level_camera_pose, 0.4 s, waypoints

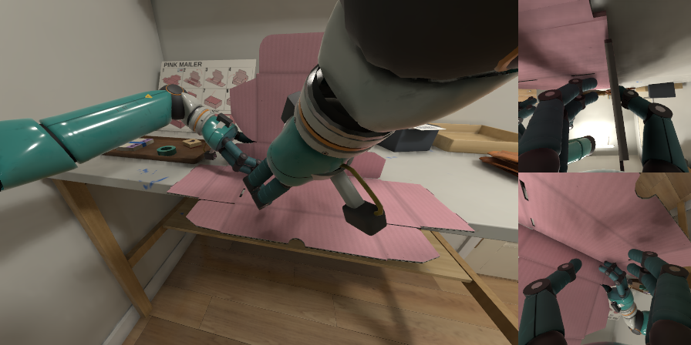R 43 133 228, -7 73 68, -87 29 -40, 66, tips 0 -42 146, 12 41 146, -12 41 146. L 9 162 359, 83 52 -21, 32 -13 94, 22, tips 0 21 144, 12 -18 145, -12 -17 146. Base. Head 12 28. Camera 988, 0 47 88, 100 0 0
R511533307493573568413529460066t500500500i500500500m500500500 L502541340583552479532487594022t500500500i500500500m500500500 B500500500 E500500

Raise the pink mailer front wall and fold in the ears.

R506533302491576564431542441066 L502543340582553479532487594023t500500501i500500502m500498501
